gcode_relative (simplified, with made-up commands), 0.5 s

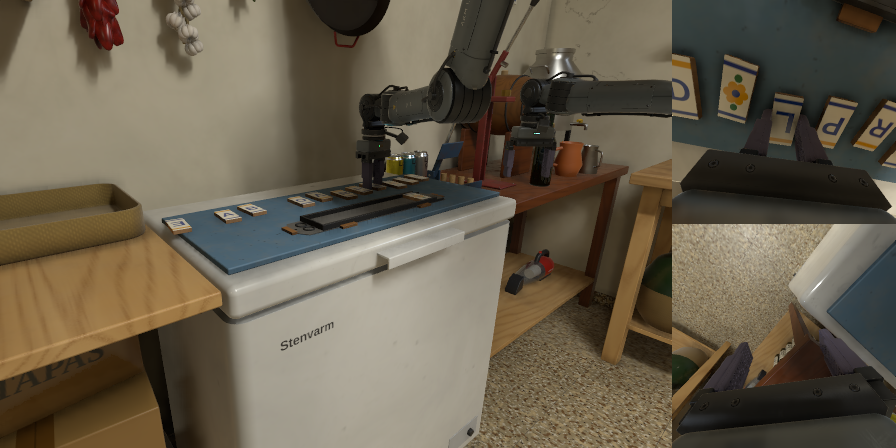R 463 -15 64, 0 0 -100, 0 100 0, 94. L 484 407 27, 0 0 -100, -70 72 0, 34. Base. Camera -629 492 271, 95 2 -31, 2 -100 0

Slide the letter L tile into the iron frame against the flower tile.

T2 G91 G1 X-10.4 Y-17.1 Z22.9 A0.0 B0.5 C-0.5 S30.2
